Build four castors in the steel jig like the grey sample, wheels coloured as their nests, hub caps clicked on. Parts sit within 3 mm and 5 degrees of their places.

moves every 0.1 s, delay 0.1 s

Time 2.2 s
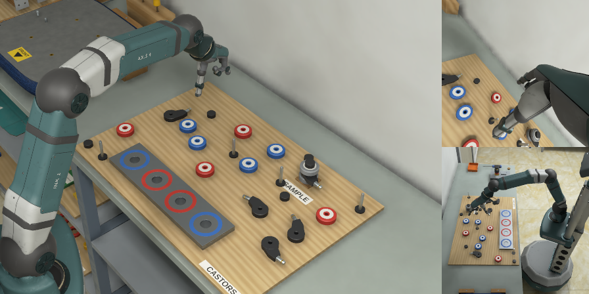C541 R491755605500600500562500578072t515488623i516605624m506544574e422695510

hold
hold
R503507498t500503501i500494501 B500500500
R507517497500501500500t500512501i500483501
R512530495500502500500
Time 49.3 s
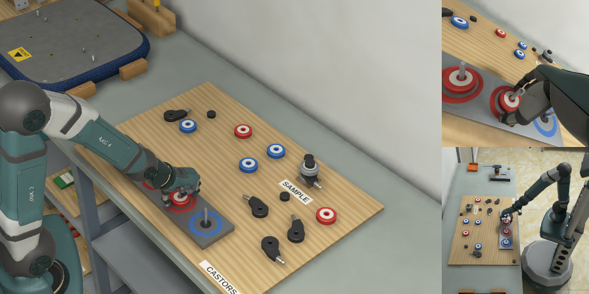C541 R472805551492599515588500547039t515509624i515584625m507543569e409687489

R501481500i500501500
R502469501m500500502
R504461503t500501500m500500501
R512466510
R522478518
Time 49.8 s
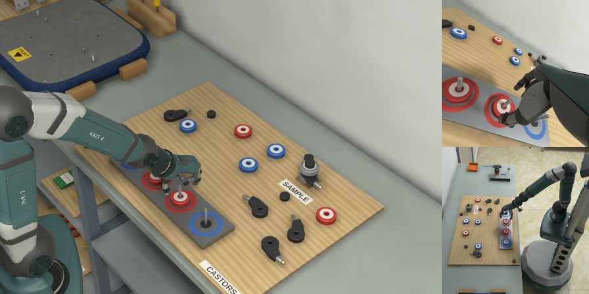C541 R473793552492599515588500547041t515509624i515584625m506544574e402685483

R533494527
R539507531
R542514533500501500500
R542517533
R541518533
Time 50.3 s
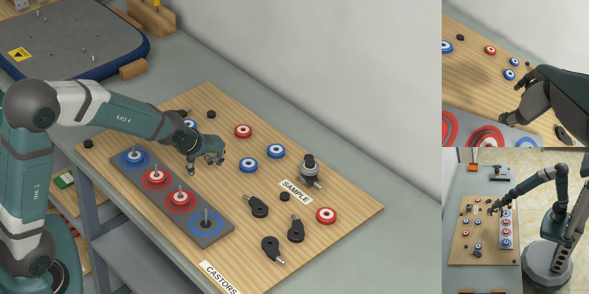C541 R489791565492599514588501547040t515509624i515584625m506544574e415688494

R541518533
R540518532
R538517530
R529514523
R520511516
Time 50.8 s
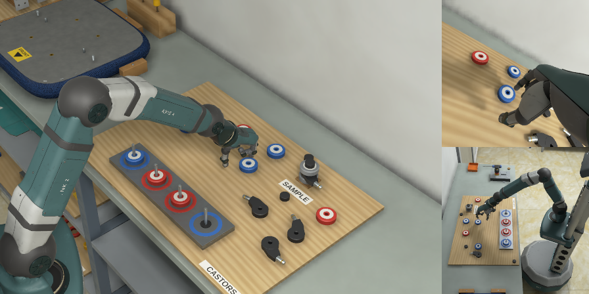C541 R511800584491599514588501547040t515509624i515584625m506544574e436702512

R510506508
hold
hold
hold
hold
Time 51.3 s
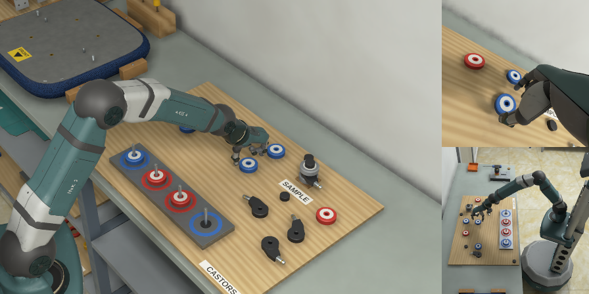C541 R515802587492599515588500547040t515509624i515584625m506544574e439704514

R500505500
R500511500
R500514500
R499513500t500504500i500495500
R499509499
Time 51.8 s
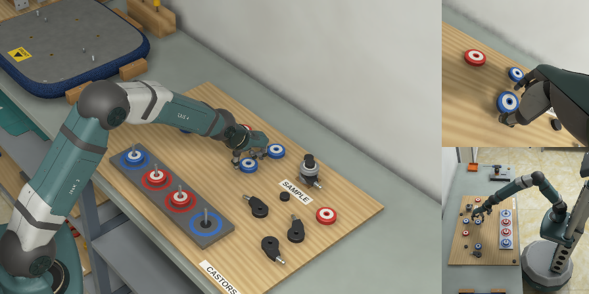C541 R515807587492599515588500547040t515509624i515584625m506544574e440705515

R500506499t500504500i500495500
Rt500504500i500495500
Ri500495500
Rt500503500i500495500
Rt500504500i500495500
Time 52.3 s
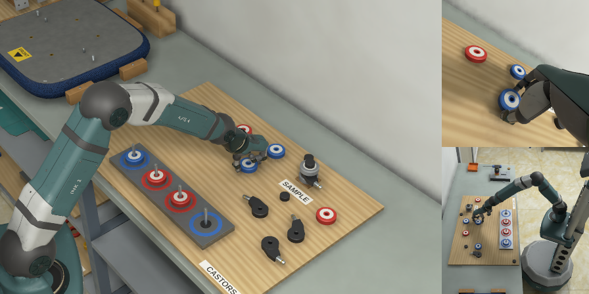C541 R515809587492599515588500547030t515515624i515576626m506544574e441706516

R499499499t500499500i500499500
R497494494500501500500t501507499i501493499m500500499
R493488487t501515498i501486497m500500497
R487483474500502500500t502521496i502480495
R481481462500503500500t501519496m500500497
R477479455500505500500t501521496i502480495m500500497
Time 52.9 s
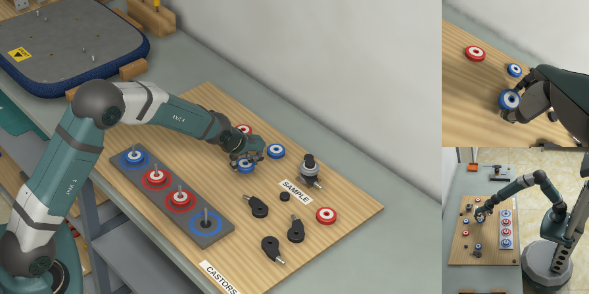C541 R512805581493599515589500545027t515517624i515574625m506544572e437701511

R476479453500505501500t501520496m500500497
R476480452499505501500m500500497
R476480451499505500500m500500497
R476479451499506500500
R476480452499507501500m500500497
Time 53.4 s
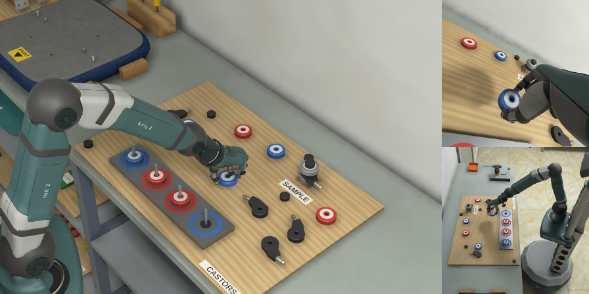C541 R499793555495598516593499536027t515517624i515573625m506544567e416688491

R477484452499507501500
R479490455499507500500m500500497
R484499466499505500500
R490507478499504501500
R496507489t500520496m500501499
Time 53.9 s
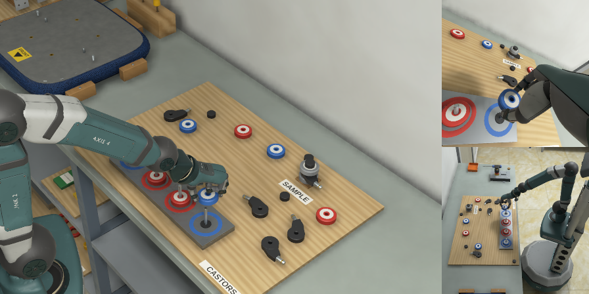C541 R488788534496598517597499526027t515517624i515573625m506544563e400685481

R499503495
hold
hold
hold
hold
R501502500
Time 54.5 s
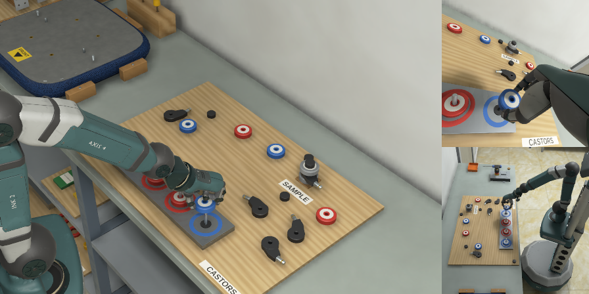C541 R488789532496599516597500525027t515517624i515573625m506545563e400685481

R501505501
R501508501
R500510500
R500515500
R500520500
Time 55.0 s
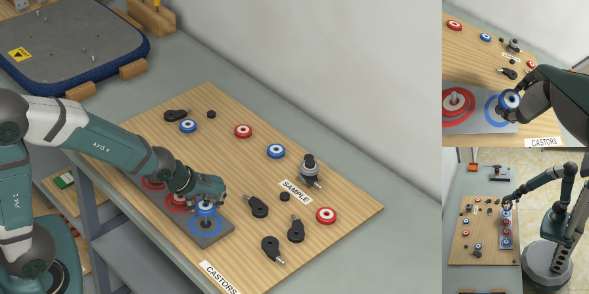C541 R488793532496599516597500525027t515517624i515573625m506545563e402685482

R500523500
R500522499
R500517499
R500511500t500515497i502485497
R500506500t500505499i501495499
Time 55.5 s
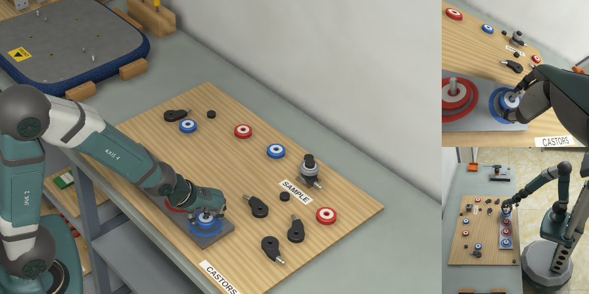C541 R488803532496599516597500525027t515517624i515573625m506545563e410686486

R500503500t500499500i500501500
Rt500497500i500503500
Rt500495500i500505500
R500500500t500493500i500509500m500499505
Rt500495500i500507500m500499506
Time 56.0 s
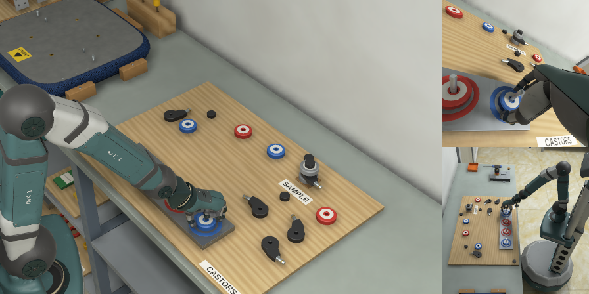C541 R488805532496599516597500525033t514513624i515578625m506545563e412687487

Rt501498500m500500506
R500498500m500500506
R500490500m500500506
R500480500t500503500i500498500
R502468499t500508500i501493500m500500501
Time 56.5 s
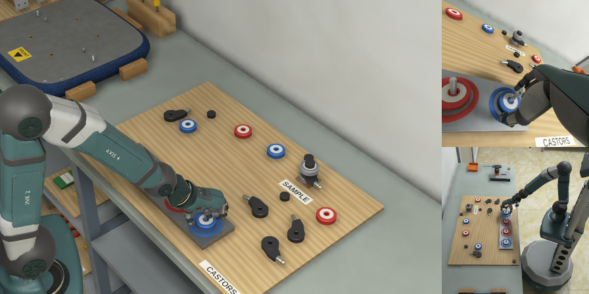C541 R488801532496599516597500525038t515510624i515583625m506544573e409686485

R506464497t500502500i501497500m500500501
R515470494499502499500i501500500
R525484491498503500500
R536501487497503500500i500502500
R542513484497503499500
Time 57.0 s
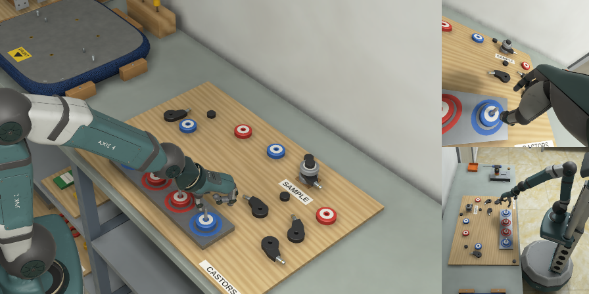C541 R496789530496599515598500522035t515513624i516581625m506544574e404686482

R545519482497503499500
R546521482497503499500
R545521482497503499500
R540520483497502499500
R531515486
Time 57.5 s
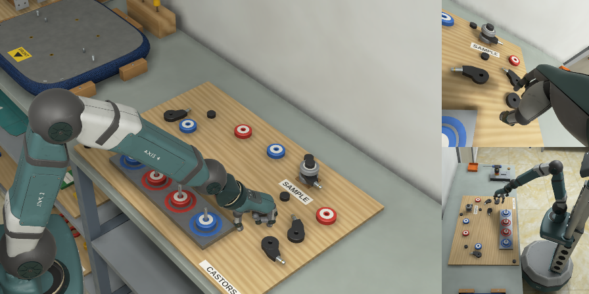C541 R518799521498600509599501517035t515512624i516581625m506544574e425690488

R520510491498501499500
R510504494499500499500
hold
R500500499
hold
R499502500
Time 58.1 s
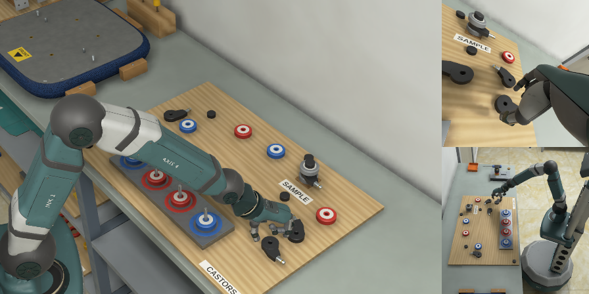C541 R526802518499600507599500516035t515512624i516581625m506544574e433693489

R499507500
R499512500t500505500i500495500
R500513500
R500512500t500505500i500495500
R500508500t500504500i500495500
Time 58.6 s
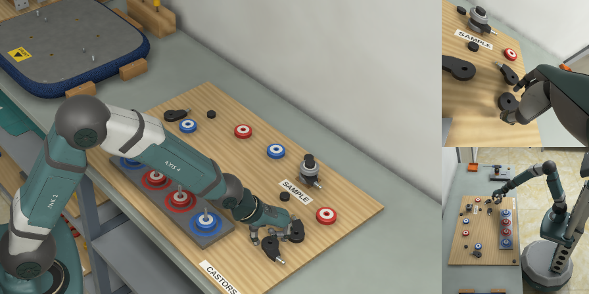C541 R525806518499600507599500516031t515515624i516578625m506544574e435694490

R500505500t500504500
Ri500496500
R500501500t500504500i500496500
Rt500504500
hold
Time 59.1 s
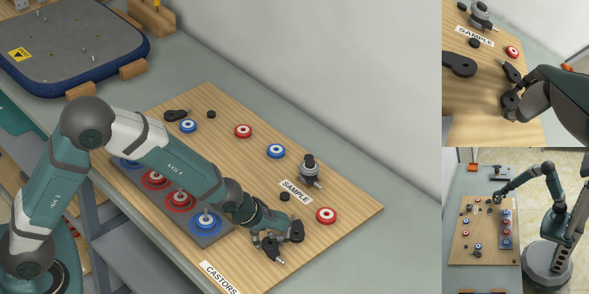C541 R526809518499600507599500516024t515520624i516573625m506544574e437695490

Rt500510498i501490498m500500497
Rt501517496i502482496
R498498501500499500500t501518495i502481495m500500497
R494493502t501519495i502480495m500500497
R488486505500498500500m500500497
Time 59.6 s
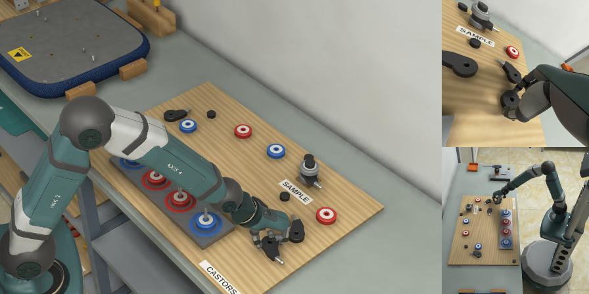C541 R525808519499600507599500517020t516522624i516571625m506544571e436695490

R477480509500497500500m500500497
R467476512500495500500m500500497
R461473514500494500500
R459473516500493500500m500500497
R459473517500493501500
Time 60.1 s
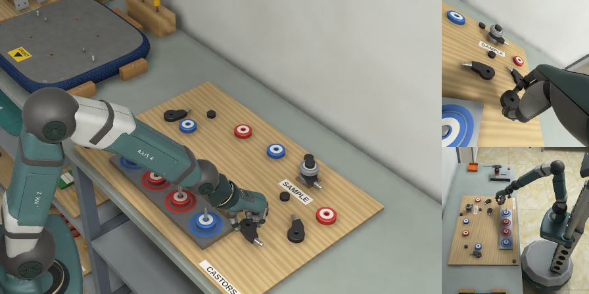C541 R508796524499600507597499526020t516522624i515571625m506544566e417688487

R459475517500493501500m500500497
R459481517500492501500
R463489516500492500500
R473500512500494501500m500501499
R484506508500497501500
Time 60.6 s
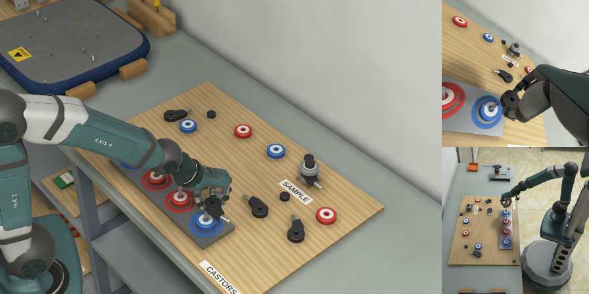C541 R490788531498600506593499537020t516522624i515571625m506544563e402685481

R493506505
hold
hold
hold
R499502501500500500500
R499505501
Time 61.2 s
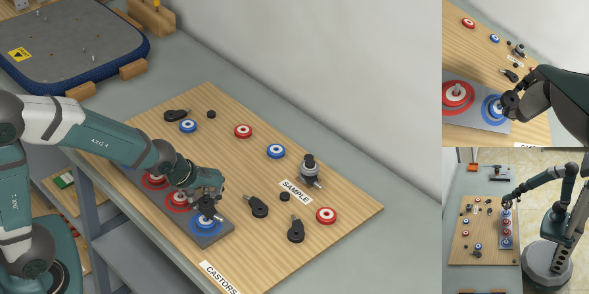C541 R488790532497600506592500538021t516522624i515571625m506545563e401685481

R499508500
R500510500
R500514500
R500518500
R500518500
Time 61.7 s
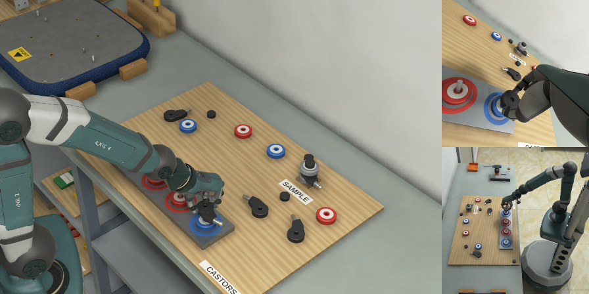C541 R487794533497600506592500539021t516522624i515571625m506545563e404686483

R500515500t500514497i502485496
R500510500t500505499i501495499
R500505500t500499500i500501500
Rt500497500i500503500
Rt500495500i500505500
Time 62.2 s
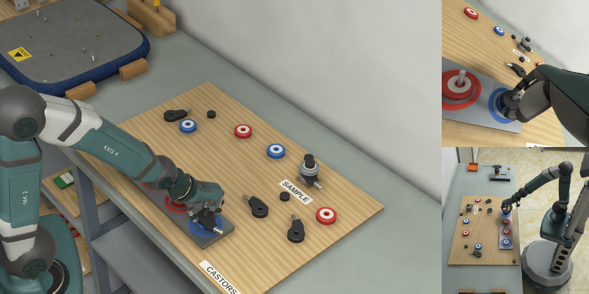C541 R487801533497600507592500539022t515521624i515572625m506545563e409686485

Rt500493500i500507500m500499505
Ri500505500m500498507
Rt500497500m500499509
R501500498t500494500i500505500
R503499492499501499500i500505500m500501504
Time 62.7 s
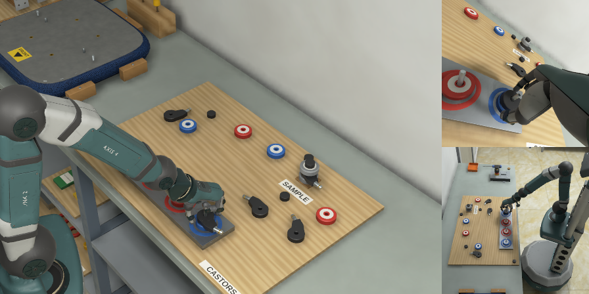C541 R487801533497600507592500539032t515514624i515579625m506543569e409686485

R508498486499502499500m500500502
R517498481498503499500m500500502
R525499481497504499500
R531500489497502499500
R533500501497499499500
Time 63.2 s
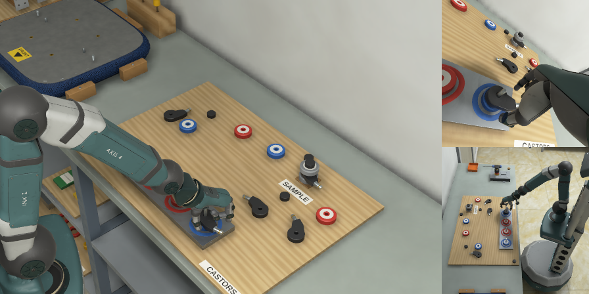C541 R494800526499600504594500535040t515509624i515584625m506543574e411686485

R531500514497496499500
R524500522498494499500
R515500523499495499500
R508500518500496499500
R503500511
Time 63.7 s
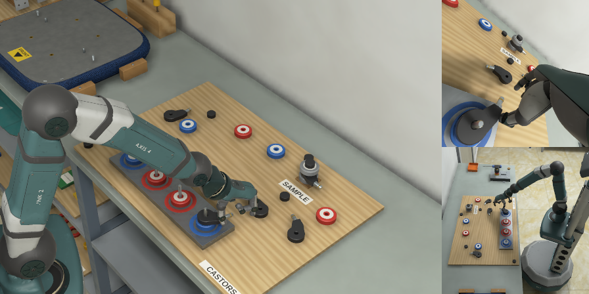C541 R507800533500600500591500541040t515509624i515584625m506543574e422689490

hold
R499500501500500500500
hold
hold
R502491498500501500500
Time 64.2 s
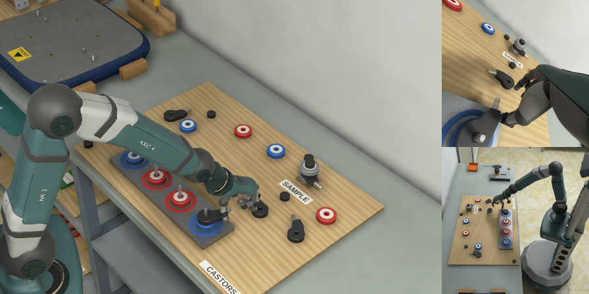C541 R508800535500600500590500543040t515509624i515584625m506543574e423690491

R506484496500502500500t500502500i500499500
R515486493501504500500t500507500i500494500m500500499
R525495491502507501500t500501500i500499500m500501500
R538504489503510501500t500508500i500492500m500500499
R548510486504512501500t500499500i500501500m500500501
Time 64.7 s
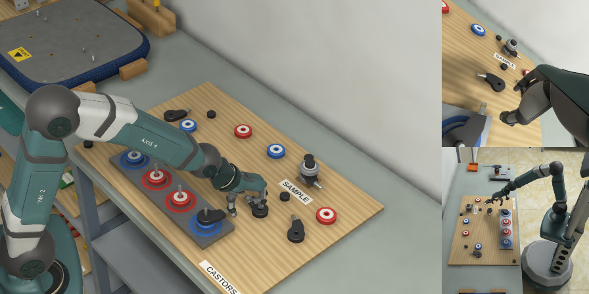C541 R514796533500600501593500537034t515513624i515581625m506544574e424690491

R552514485504512501500
R550514485503511501500
R540511487503509500500
R528507490502506499500
R514503494501503499500
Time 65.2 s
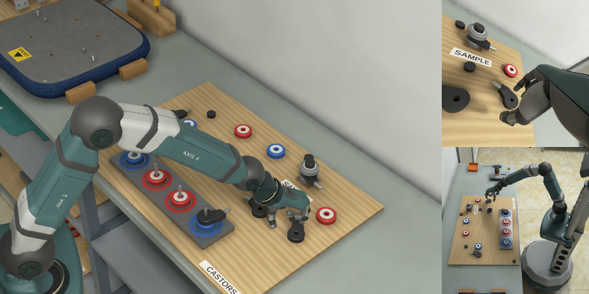C541 R538802527498600508598501518035t515512624i515581625m506544575e442699493

hold
hold
hold
R500506499
R501511499501501500500t500505500i500495500
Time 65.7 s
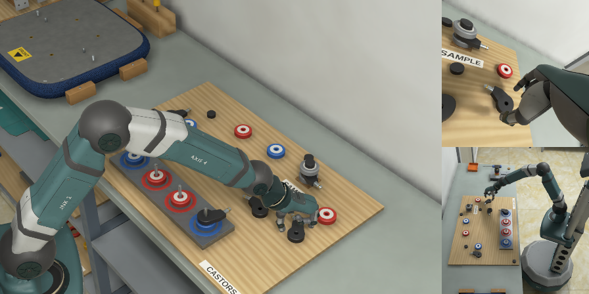C541 R541802526499600509599500516036t515512624i515581625m506544575e444700493

R501514499
R500513500t500505500i500495500
R500509500t500504500i500495500
R500505500t500504500i500495500
R500502500i500495500
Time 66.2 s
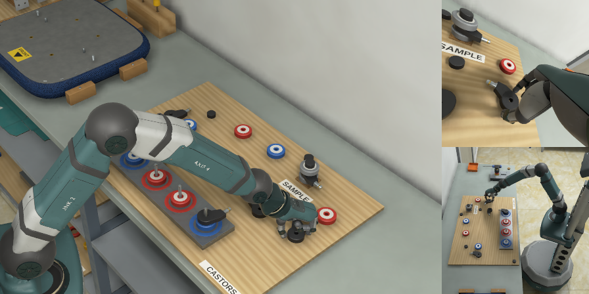C541 R541808526499600510599500515028t515517624i515576625m506544575e447702494

Rt500504500i500495500
R500501500t499500500i500499500
Rt500507499i500493499m500500498
Rt501515497i502486497m500500497
Rt502520496i502481495m500500497
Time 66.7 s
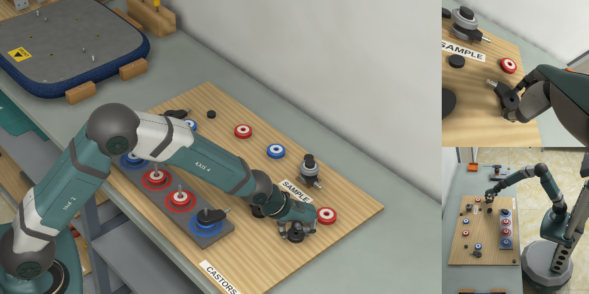C541 R541809526499600510599500515023t515520624i515572625m506544574e448702494

Rm500500497
R498497501t502520496i502481495m500500497
R492492503500499500500m500500497
R481485507500497500500t502520495m500500497
R467481512500495500500m500500497
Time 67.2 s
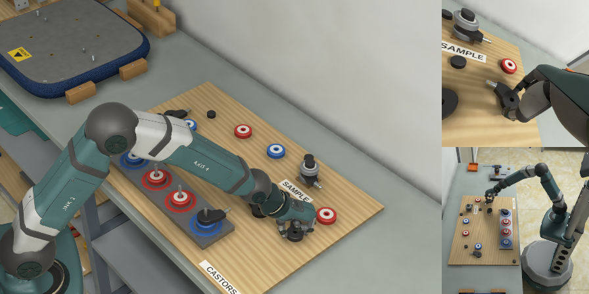C541 R540808526499600510599500515021t515521624i515571625m506544569e446701494

R457479517500494500500
R452479519500493500500m500500497
R450479520500493501500
R449479521500492501500i503480495m500500497
R448481521500491501500
